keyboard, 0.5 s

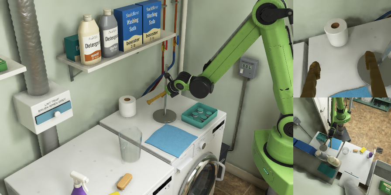R 55 881 1499, -51 70 50, 69 -1 72, 96. Camera 1076, 0 50 86, 100 0 0

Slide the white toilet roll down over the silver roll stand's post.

> a83 f43 w63 k1 l1
